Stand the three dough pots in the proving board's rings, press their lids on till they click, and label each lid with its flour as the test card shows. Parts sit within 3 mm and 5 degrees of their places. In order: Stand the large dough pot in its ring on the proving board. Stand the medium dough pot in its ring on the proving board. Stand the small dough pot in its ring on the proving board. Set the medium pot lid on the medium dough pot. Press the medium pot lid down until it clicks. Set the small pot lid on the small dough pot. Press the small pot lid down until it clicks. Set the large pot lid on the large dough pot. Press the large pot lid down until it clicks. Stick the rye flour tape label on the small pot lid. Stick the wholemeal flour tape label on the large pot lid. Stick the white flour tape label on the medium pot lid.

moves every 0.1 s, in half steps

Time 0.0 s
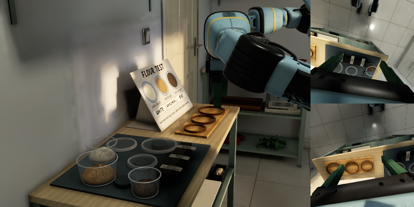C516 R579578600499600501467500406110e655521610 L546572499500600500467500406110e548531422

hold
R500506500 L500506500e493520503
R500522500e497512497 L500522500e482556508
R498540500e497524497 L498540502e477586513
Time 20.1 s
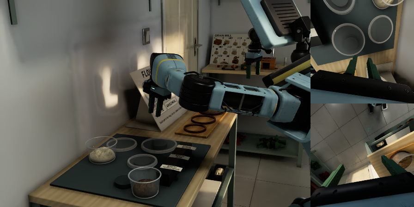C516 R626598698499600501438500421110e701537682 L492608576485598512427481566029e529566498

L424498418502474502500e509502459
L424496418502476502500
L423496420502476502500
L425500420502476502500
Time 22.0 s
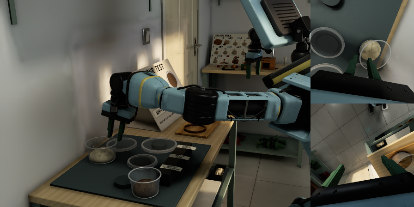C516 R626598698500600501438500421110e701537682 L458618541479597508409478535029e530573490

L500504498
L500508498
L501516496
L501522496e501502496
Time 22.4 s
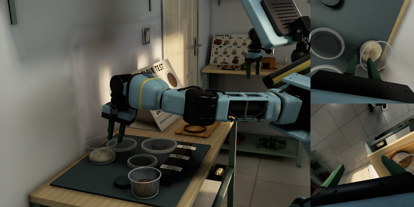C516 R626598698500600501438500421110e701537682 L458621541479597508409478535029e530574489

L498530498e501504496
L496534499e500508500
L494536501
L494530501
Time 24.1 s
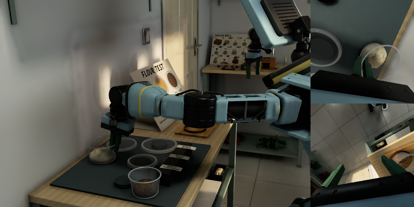C516 R626598698500600501438500421110e701537682 L456629541480598508409478535007e530576490

L500466502
L502452502
L510444510500502502500
L524448522500506502500
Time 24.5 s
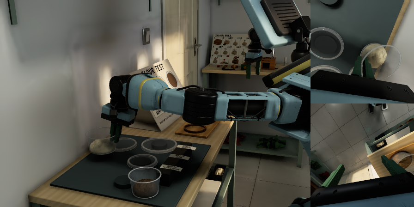C516 R626598698500600501438500421110e701537682 L458620542479598508409478536007e530573490

L545462538500512500500
L562478552500516500500
L578488566500520500500e503490495
L584494574500520500500e502488500
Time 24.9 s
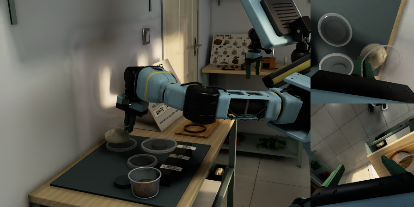C516 R626598698500600501438500421110e701537682 L472615554481598510415478547007e530571489

L590496577500522498500
L590496577500522498500
L588498574500522498500
L588498576500522500500
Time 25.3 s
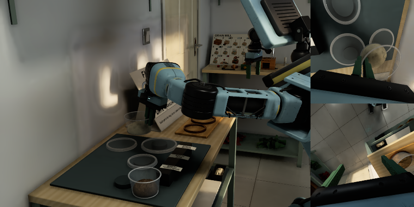C516 R626598698500600501438500421110e701537682 L491615571483598513423479561007e530570492

L588498574502520500500e492490535
Re502504502 L589500572502518498500e493486540
L589500572502518498500e494486548
L589502572500518500500e494488554
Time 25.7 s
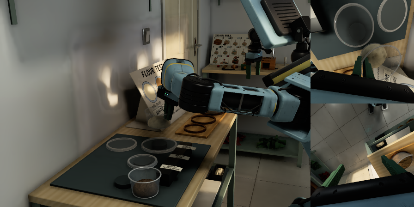C516 R626598698500600501438500421110e701538683 L509615587486598515432479571007e528568501

L588498576502520500500
L588500574500518500500
L588500574500518500500
L588500576502518500500
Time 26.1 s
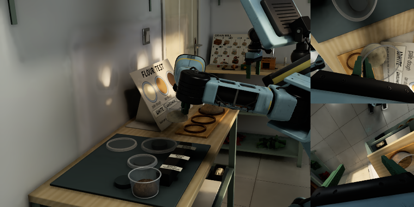C516 R626598698500600501438500421110e701538683 L528615604488598517443479579007e527565516

L586500576502520500500e509486580
L584500576502520500500e514484579
L583500577502518500500
L582502577504518501500
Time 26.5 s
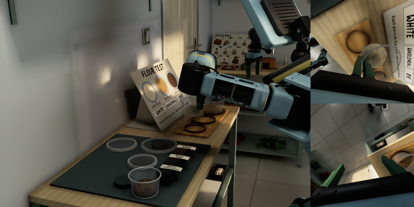C516 R626598698500600501438500421110e701537683 L547616621490598519455479587007e530563533

L570508564502516500500
L553514548502512500500
L534520532
L519522516502504500500
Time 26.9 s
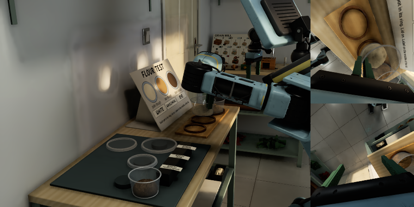C516 R626598698500600501438500421110e701537683 L557619630491598520461478589007e534564546

L507518506
L502510500
L500504500
hold
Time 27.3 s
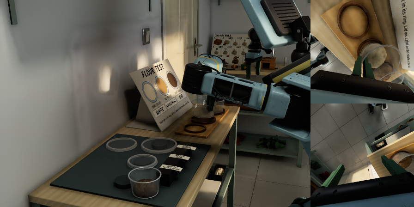C516 R626598698500600501438500421110e701537683 L557622631492598520462478590007e534566547

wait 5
L500500500
L500504500
L500510502
L500516502502500500500
